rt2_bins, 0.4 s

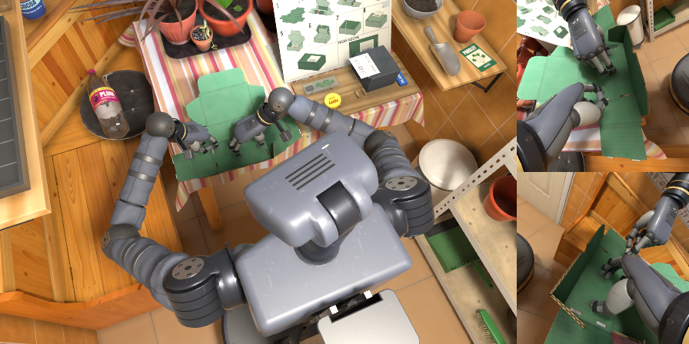R 496 -38 777, 0 0 -100, 7 100 0, 52, tips 16 13 124, 24 80 125, 6 80 125, -10 40 66, -22 39 59. L 525 117 807, -4 15 -99, -28 95 15, 0, tips 33 -78 94, 27 -105 123, 6 -40 64, -10 -38 59, -22 -37 55. Base. Camera -84 161 1880, 40 -16 -90, -38 -93 0

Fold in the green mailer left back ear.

0 128 128 128 128 128 128 115 127 128 128 128 128 128 128 129 128 128 128 128 128 128 128 134 173 134 65 111 115 255 128 128 128 128 125 127 128 128 128 128 128 128 128 128 128 128 128 128
